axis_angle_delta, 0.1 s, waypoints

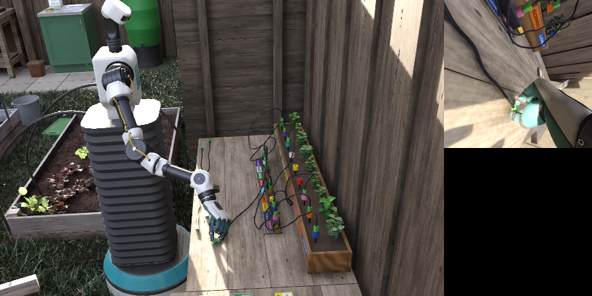R 393 -723 15, -28 -45 -85, 85 -53 0, 4, tips 15 33 125, 15 60 126, 7 44 74, -10 40 66, -22 39 59. Base. Camera 424 -2007 1066, 1 88 -47, 100 -4 -6

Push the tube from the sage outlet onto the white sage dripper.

position: 0.0 0.0 0.0; rotation: 0.34 0.87 -0.37 0.1; gripper: 0.0; thumb: 0.1 1.0 -0.3; index: 0.2 -1.0 -0.4; middle: 0.0 0.0 -0.1; ring: 0.0 0.0 -0.1; little: 0.1 0.1 -0.1
base: 0.0 0.0 -0.1
